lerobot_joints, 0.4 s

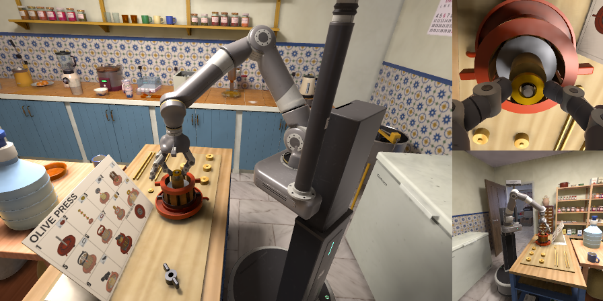R joints -4 34 59 112 -54 63 8, 376 384 206, 2 2 -100, 56 83 3, 33, tips 0 -29 175, 30 95 176, 0 27 178, -30 94 176. Torso joints 808. Base. Camera -356 738 758, 66 -56 -49, -63 -77 3
{"j1.pos": -3.7, "j2.pos": 33.8, "j3.pos": 58.9, "j4.pos": 112.0, "j5.pos": -54.0, "j6.pos": 62.6, "j7.pos": 8.5, "grip.pos": 22, "thumb_x.pos": 0.0, "thumb_y.pos": -29.1, "thumb_z.pos": 175.5, "index_x.pos": 30.3, "index_y.pos": 95.1, "index_z.pos": 176.1, "middle_x.pos": 0.0, "middle_y.pos": 27.1, "middle_z.pos": 177.7, "ring_x.pos": -30.3, "ring_y.pos": 94.2, "ring_z.pos": 176.3, "t1.pos": 808.0, "forward.pos": 0.0, "left.pos": 0.0, "turn_left.pos": 0.0}

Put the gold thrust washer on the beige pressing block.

{"j1.pos": -4.7, "j2.pos": 34.8, "j3.pos": 57.6, "j4.pos": 112.5, "j5.pos": -54.8, "j6.pos": 61.1, "j7.pos": 10.0, "grip.pos": 12, "thumb_x.pos": 0.0, "thumb_y.pos": -20.2, "thumb_z.pos": 173.4, "index_x.pos": 30.3, "index_y.pos": 94.8, "index_z.pos": 176.2, "middle_x.pos": 0.0, "middle_y.pos": 13.4, "middle_z.pos": 173.4, "ring_x.pos": -30.3, "ring_y.pos": 94.0, "ring_z.pos": 176.4, "t1.pos": 808.1, "forward.pos": 0.2, "left.pos": 0.0, "turn_left.pos": 0.0}
